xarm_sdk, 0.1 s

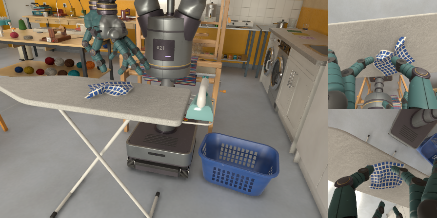R 521 -263 1030, 0 0 -100, -48 88 1, 60, tips 0 -45 232, 37 165 206, 0 43 235, -37 159 211. L 719 -115 1028, -1 0 -100, -9 -100 0, 60, tips 0 46 232, 37 -161 210, 0 -43 235, -37 -164 206. Camera 1642 345 1340, -87 -19 -46, -23 97 3
right.set_servo_cartesian([520.7, -262.9, 1030.2, 179.7, -0.1, -151.3])
right.set_gripper_position(252)
right.move_thumb(0.0, -45.1, 232.0)
right.move_index(36.8, 164.6, 206.1)
right.move_middle(0.0, 43.0, 235.0)
right.move_ring(-36.8, 159.1, 211.1)
left.set_servo_cartesian([718.8, -115.1, 1028.1, 179.8, 0.5, -5.3])
left.set_gripper_position(254)
left.move_thumb(0.0, 45.7, 232.3)
left.move_index(36.8, -160.6, 209.9)
left.move_middle(0.0, -42.9, 234.8)
left.move_ring(-36.8, -164.0, 206.5)

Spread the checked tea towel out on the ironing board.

right.set_servo_cartesian([527.4, -249.7, 1027.4, 179.6, -0.2, -154.8])
right.set_gripper_position(253)
right.move_thumb(0.0, -45.1, 231.9)
right.move_index(36.9, 164.7, 206.0)
right.move_middle(0.0, 43.2, 235.0)
right.move_ring(-36.9, 164.6, 205.7)
left.set_servo_cartesian([717.8, -112.3, 1023.3, 180.3, 0.5, 3.7])
left.set_gripper_position(255)
left.move_thumb(0.0, 45.8, 232.2)
left.move_index(36.9, -165.7, 204.8)
left.move_middle(0.0, -43.0, 234.8)
left.move_ring(-36.9, -163.8, 206.6)
